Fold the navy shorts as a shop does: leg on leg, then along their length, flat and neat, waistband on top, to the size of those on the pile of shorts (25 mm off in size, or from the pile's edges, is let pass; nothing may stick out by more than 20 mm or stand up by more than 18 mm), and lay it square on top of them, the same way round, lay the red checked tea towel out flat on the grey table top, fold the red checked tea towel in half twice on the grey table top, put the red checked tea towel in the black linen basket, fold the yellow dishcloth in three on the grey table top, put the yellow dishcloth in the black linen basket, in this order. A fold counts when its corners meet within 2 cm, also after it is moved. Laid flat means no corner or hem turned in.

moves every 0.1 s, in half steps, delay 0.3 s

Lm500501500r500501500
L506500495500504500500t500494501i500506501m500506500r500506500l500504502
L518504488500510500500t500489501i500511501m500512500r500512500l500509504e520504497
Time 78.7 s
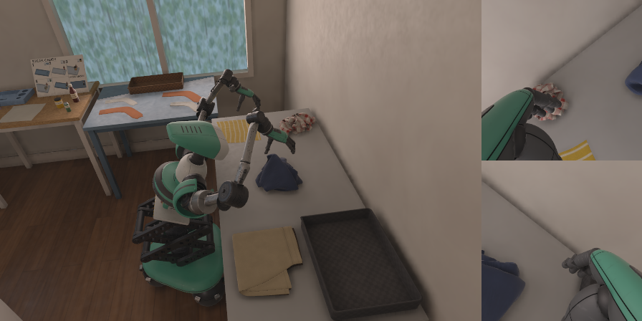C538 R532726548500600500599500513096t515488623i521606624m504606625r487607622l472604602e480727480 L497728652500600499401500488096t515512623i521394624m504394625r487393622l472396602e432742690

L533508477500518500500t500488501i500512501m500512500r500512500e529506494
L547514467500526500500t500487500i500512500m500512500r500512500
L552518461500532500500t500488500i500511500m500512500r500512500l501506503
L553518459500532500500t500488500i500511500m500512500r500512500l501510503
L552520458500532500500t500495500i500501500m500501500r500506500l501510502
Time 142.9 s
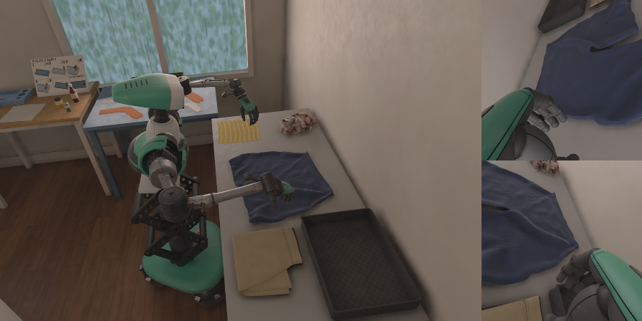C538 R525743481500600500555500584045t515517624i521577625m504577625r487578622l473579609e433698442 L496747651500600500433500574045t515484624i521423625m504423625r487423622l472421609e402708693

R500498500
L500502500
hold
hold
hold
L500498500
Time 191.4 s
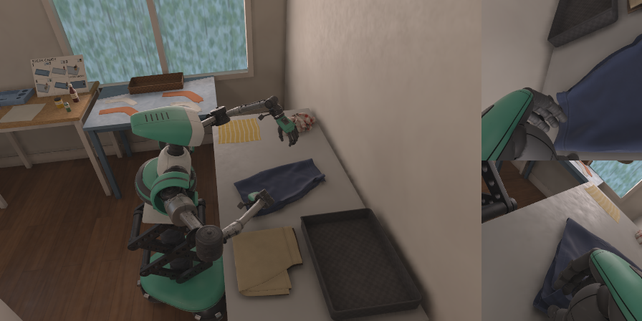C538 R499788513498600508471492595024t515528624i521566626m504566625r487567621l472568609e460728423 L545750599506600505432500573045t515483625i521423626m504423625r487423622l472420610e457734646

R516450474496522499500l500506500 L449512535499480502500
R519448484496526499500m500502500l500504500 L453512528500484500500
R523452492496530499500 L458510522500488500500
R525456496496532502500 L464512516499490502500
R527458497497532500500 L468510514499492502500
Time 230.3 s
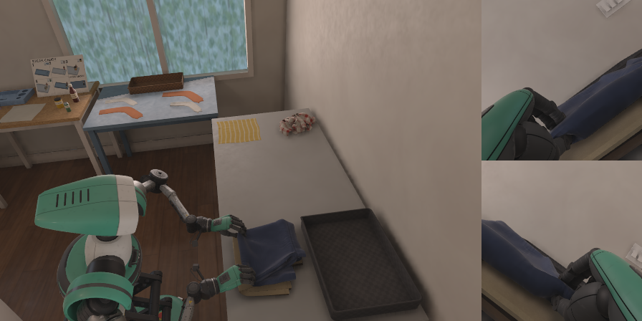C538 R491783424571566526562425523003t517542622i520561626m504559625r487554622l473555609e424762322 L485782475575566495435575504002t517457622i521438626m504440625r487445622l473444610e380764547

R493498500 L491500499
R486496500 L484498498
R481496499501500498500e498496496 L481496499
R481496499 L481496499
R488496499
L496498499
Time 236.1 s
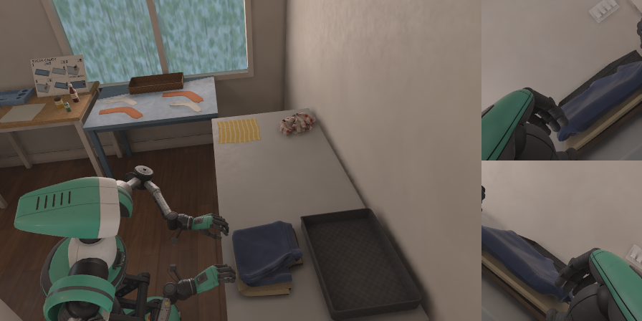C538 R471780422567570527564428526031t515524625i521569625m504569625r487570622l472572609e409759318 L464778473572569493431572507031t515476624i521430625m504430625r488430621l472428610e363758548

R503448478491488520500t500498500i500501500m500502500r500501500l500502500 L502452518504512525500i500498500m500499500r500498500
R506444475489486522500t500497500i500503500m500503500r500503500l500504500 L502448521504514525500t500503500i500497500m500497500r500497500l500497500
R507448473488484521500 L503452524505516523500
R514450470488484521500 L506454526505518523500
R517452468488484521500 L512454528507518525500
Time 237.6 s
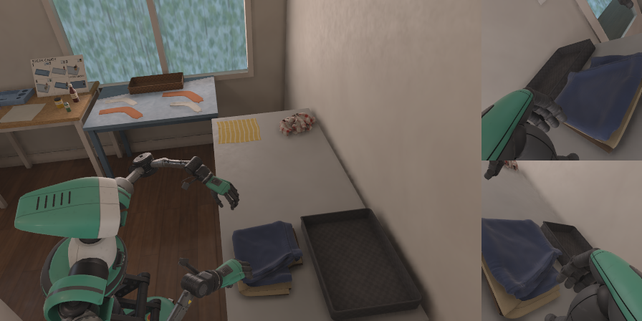C538 R482751402520596518571474565044t515517625i521577625m504576625r487577622l472580609e408733311 L471751490523597488414526545045t515483625i521423625m504423626r488423621l472421610e373740550

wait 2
R501502498 L500500500
hold
L501502498
hold
L500500500
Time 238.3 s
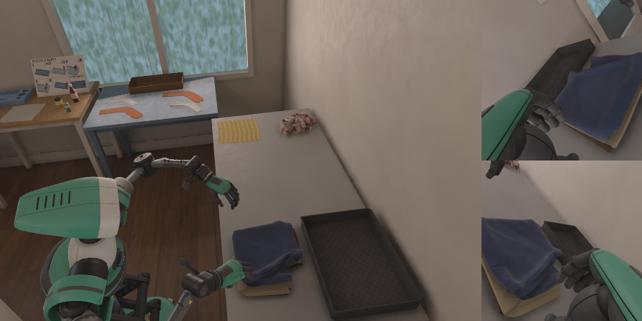C538 R482751402520596518571474565044t515517625i521577625m504576625r487577622l472580609e408733311 L471751490523597488414526545045t515483625i521423625m504423626r488423621l472421610e372740550

hold
B502500500
B507500500
L500500500 B515500500
B522500500
R507504500 B529500500
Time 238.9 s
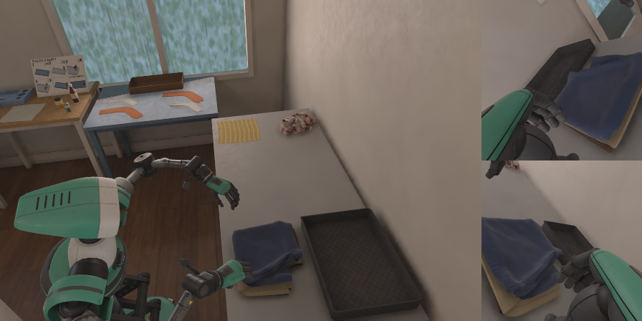C538 R482751402520596518571474565044t515517625i521577625m504576625r487577622l472580609e408733311 L471751490523597488414526545045t515483625i521423625m504423626r488423621l472421610e373740550

B533500500
B535500500
B534500500
B533500499
B530500499
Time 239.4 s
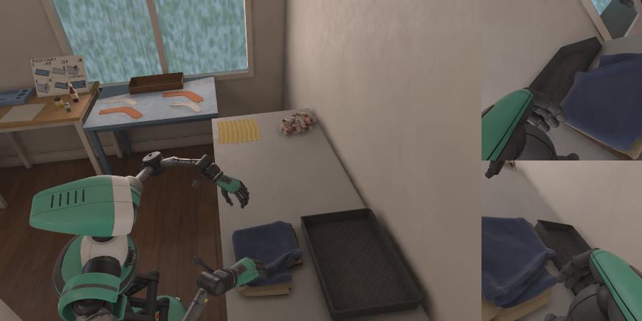C538 R495751403520596518571474565044t515517625i521577625m504576625r487577622l472580609e421733312 L483751492523597488414526545045t515483625i521423625m504423626r488423621l472421610e385740552

B525500500
B518500500
R496496499500500500500 B510500500
hold
hold
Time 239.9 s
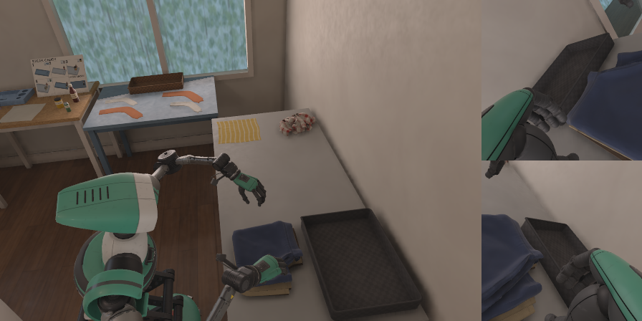C538 R513752405519597517571474565044t515517625i521577625m504576625r487577622l472580609e439733315 L501752494523597488414526545045t515483625i521423625m504423626r488423621l472421610e403740554

R496498499
hold
hold
hold
hold
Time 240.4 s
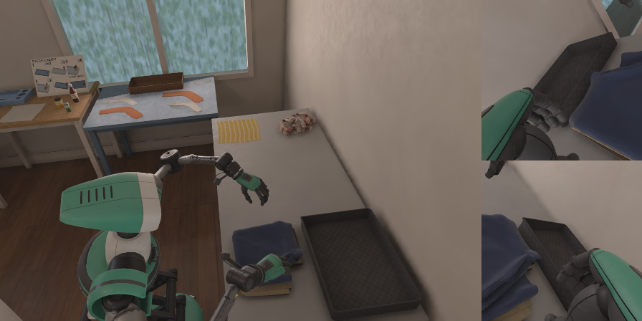C538 R513751405519597518571474565044t515517625i521577625m504576625r487577622l472580609e439733315 L502751494523597488414526545045t515483625i521423625m504423626r488423621l472421610e404740554

hold
R504500505499498502500t500507500i500495500m500496500r500494500l500495500 L510500497500498500500t500494500i500505500m500505500r500505500l500503500
R510504510498496503500t500512500i500490500m500490500r500489500l500490500 L520502492500496503500t500488500i500510500m500511500r500511500l500508500
R516508516495492504500t500513500i500488500m500489500r500487500l500488500 L532506489502494504500t500487500i500512500m500512500r500512500l500510500
R519510518495490504500t500508500i500488500m500488500r500492500l501488500 L542508486502494504500t500489500i500512500m500512500r500511500l500510499
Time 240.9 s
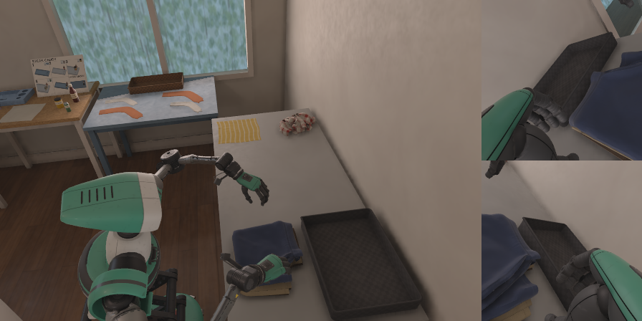C538 R514751406519597517571474565044t515517625i521576625m504576625r487577622l472580609e440733315 L502751494523597488414526545044t515483625i521423625m504423626r488423622l472421610e405740554

R519512521494490505500t500505500i500495500m500495500r500494499l501494500 L546510483504492505500t501493498i500504499m500502499r500506500l500508499
R519514521494490505500t500503500i500496500m500496500l500496500 L543512484504492505500t500500499i500502500m500502500r500501500l500502500
R519516521494490505500t501507498i500497499m500499500 L543514484502492504500t500499500i500501500m500501500r500501500l500503500
R518518520494490505500t500501500i500499500m500498500r500499500l500499500 L542518483502492504500t501489497i500508498m500505499
R518520520494488505500 L542518483502490504500t500501501i500502500m500502500
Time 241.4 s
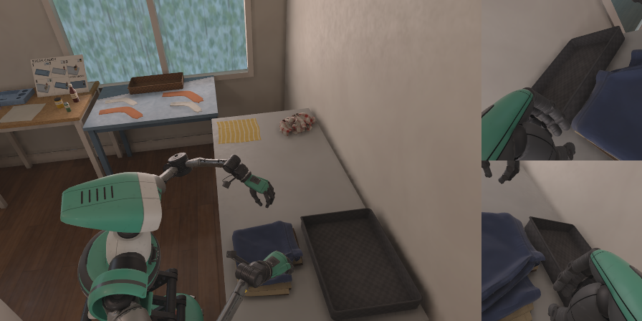C538 R518754410514598514567480572016t515531625i521562625m504562625r487562622l473564609e447734321 L512754491519598491411521540014t515467624i521438625m504437625r488438622l472435609e417743548

R516522519494488505500 L540520482504490505500t500499500i500501500m500501500
R515524520494488505500 L540520482504490505500t500493498i500503499m500503499
R515526520492488504500 L537524482504492505500t500502501i500499501m500499500
R513528519493490503500 L534526483502492504500i500498501m500499500
R512530518493490503500 L533528481500492503500
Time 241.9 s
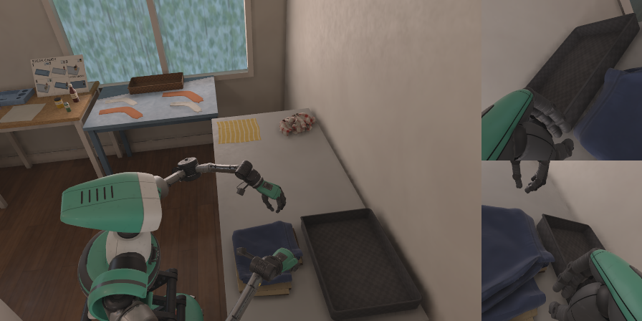C538 R522759415508599510560487579013t515533625i521561625m504560625r487561621l472563609e453735327 L522758487515599494407517534009t515465624i521441625m504440625r488439622l472437609e426744542

R511532515495490504500 L530530482500492503500
R511534515495492504500 L527534482500494503500e521502478
R510536514495492504500 L524538483503494502500
R507536515494492501500 L523536485502494501500
R505530511496494502500e508502513 L519530487502496501500
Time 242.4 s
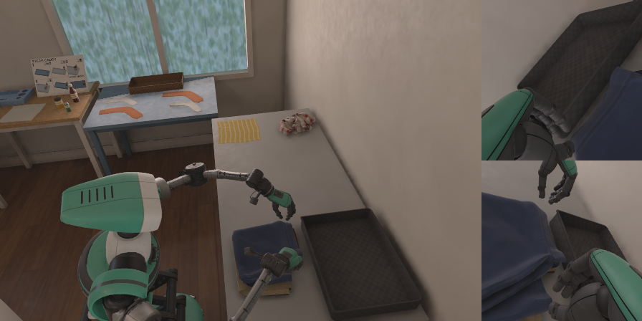C538 R525768420502600504552495585013t515533625i521561625m504560625r487561621l472563609e459737336 L532767482511599496404511526012t515467625i521440625m504440625r488439622l472437609e436746533

R503520507497496500500 L511522491500496503500
R503508502 L505510496
R499502502500498500500 L500502497
hold
hold
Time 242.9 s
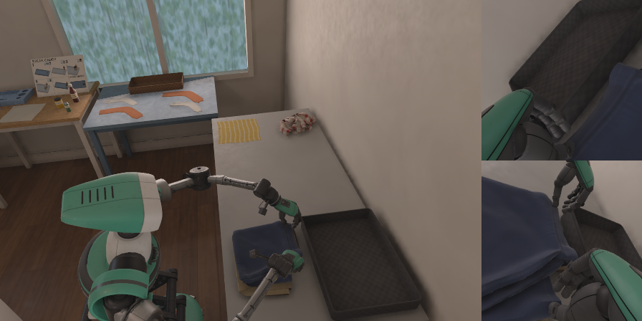C538 R527776423500600500547500588013t515533625i521561625m504560625r487561621l472563609e461739339 L537775479508600498403509522012t515467625i521440625m504440625r488439622l472437609e439747529

R500500500
hold
R500500500 L500500500
R500504500 L498502499
R498508499 L498508499
R498512499 L498512499
R500514500 L497512498
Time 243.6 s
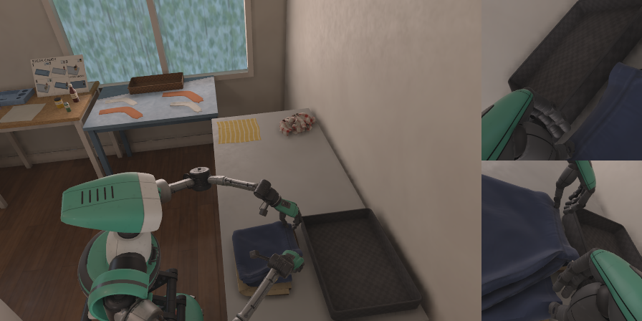C538 R527776423500600500546500589013t515533625i521561625m504560625r487561621l472563609e461739340 L537775478508600498403508522012t515467625i521440625m504440625r488439622l472437609e439747529

R500514500 L497512498
R497512500 L496512499
R497510500 L496510499
R500506500
R500502500
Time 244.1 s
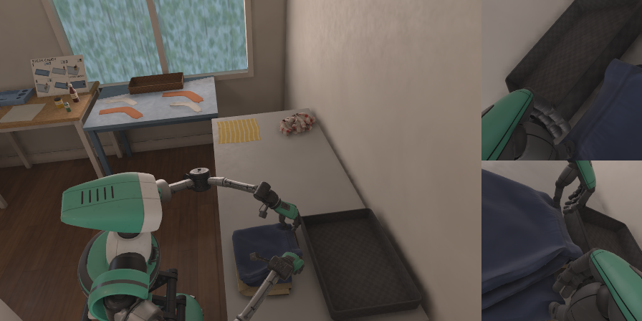C538 R527779423500600500546500589013t515533625i521561625m504560625r487561621l472563609e461740339 L537778478508600498403508522012t515467625i521440625m504440625r488439622l472437609e439749529

L500500500
hold
hold
hold
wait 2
R498496499
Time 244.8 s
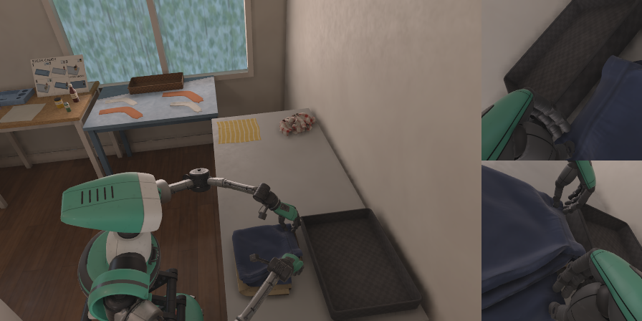C538 R527781423500600500546500589013t515533625i521561625m504560625r487561621l472563609e461741339 L536779478508600498403508522012t515467625i521440625m504440625r488439622l472437609e438749529

Lt499500499
R500498500
hold
R499500502
R499502502 L500500500t501501500i500501500r500502500l500502500
L500502500t501496499i500503499m500501500r500506500l500506500
R500502500 Lt501492498i500505498m500502499
R500502500 L500502500t501491498i500505498
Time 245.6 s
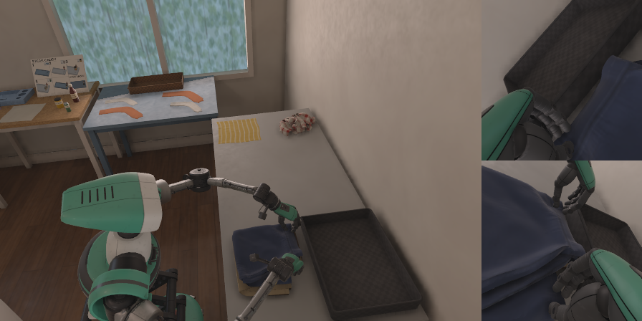C538 R527781423500600500546500589013t515533625i521561625m504560625r487561621l472563609e461741339 L536779478508600498403508522012t514467624i521440625m504440625r488439622l472438609e438749529

R498504499 L500502500
L500504500r500501500
R500502500 Lt500500501
R500502500 L498502499t500502501i500499501r500501500l500501500
R500502500 L498502499t500504501m500500501r500502500
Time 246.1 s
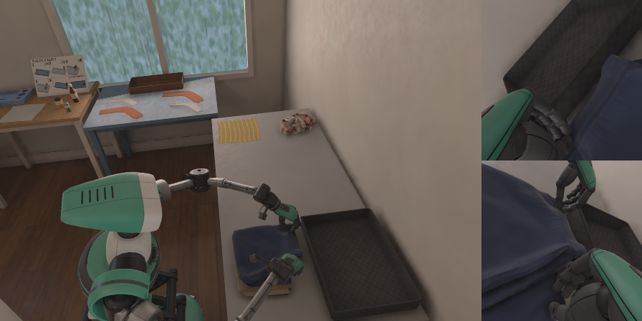C538 R526782423500600500546500589013t515533625i521561625m504560625r487561621l472563609e461741339 L537780478508600498403508522000t516459622i521445624m504441624r488445622l472443609e438750529

R500502500 L500502500l501502500
R500502500 L500502500t500503501
R500504500 L500504500t500503501i500499501
hold
R500502500 L500504500r500501500
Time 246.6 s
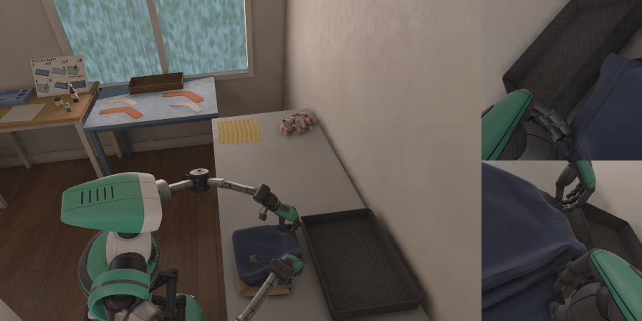C538 R527783423500600500546500589013t515533625i521561625m504560625r487561621l472563609e461742339 L537781478508600498403508522004t515462623i521445624m504441625r487446622l473445609e438750529

R499502502 Lm500501500
Lt500502501
R498502499
Ll500501500
Lr500501500
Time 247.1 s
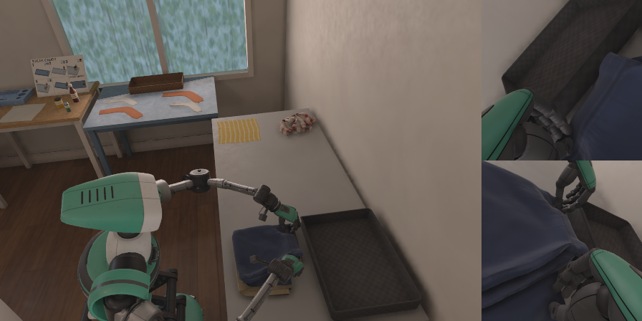C538 R527783423500600500546500589013t515533625i521561625m504560625r487561621l472563609e461742339 L537782478508600498403509522004t515463623i521444625m504442625r487447622l473445609e438750529

L500502500
hold
R496500499
R491502499
R493504500
L500504500
R500504500
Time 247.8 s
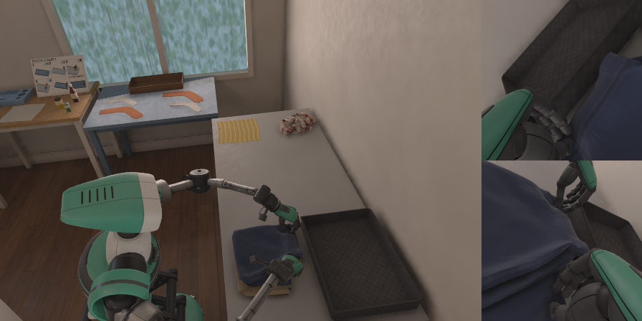C538 R526784423500600500546500589013t515533625i521561625m504560625r487561621l472563609e460742339 L537782478508600498403509522004t515463624i521444625m504442625r487448622l473446609e438750529

hold
R500504500i500499500
hold
R500502500
R500502500
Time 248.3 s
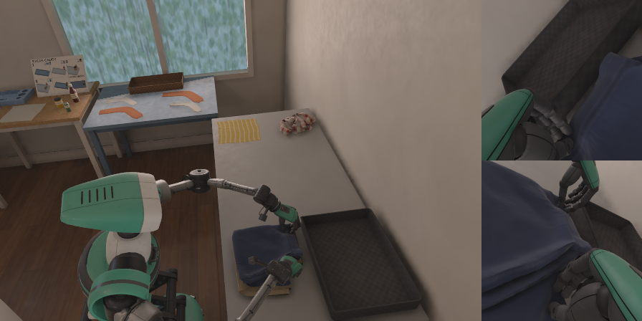C538 R525785423500600500546500589013t515533625i521561625m504560625r487561621l472563609e460743338 L537782478508600498403509522004t515463624i521444625m504442625r487448622l473446609e438750529

R500504500t500501499
hold
L500504500
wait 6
R500504497
R499504494i500500499
R497502493
R499504492
R497502493t500499500i500501500r500499500l500499500
